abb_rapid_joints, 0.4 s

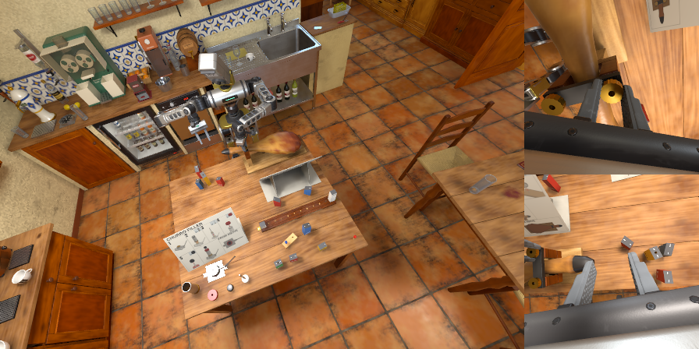R joints 114 65 -80 120 -88 92 47, 429 -249 410, 49 7 -87, 14 -99 0, 45. L joints 97 6 -88 72 -84 95 127, 477 -21 273, 0 0 -100, 87 -49 0, 27. Torso joints 485. Base. Camera 1491 -58 1421, -55 6 -83, 31 94 -14
T_ROB_R: MoveAbsJ [113.5,65.4,-80.1,119.7,-87.6,91.8,47.4], vmax, fine, tool0;
T_ROB_R: g_MoveTo 44.6;
T_ROB_L: MoveAbsJ [97.0,6.3,-87.9,72.5,-84.1,94.8,127.0], vmax, fine, tool0;
T_ROB_L: g_MoveTo 27.2;
Set_torso [484.7];
Set_base [0.0,0.0,0.0];

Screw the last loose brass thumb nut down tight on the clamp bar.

T_ROB_L: MoveAbsJ [96.8,6.3,-87.7,72.5,-84.3,94.9,120.7], vmax, fine, tool0;
T_ROB_L: g_MoveTo 0.0;
Set_base [-0.1,0.0,0.0];
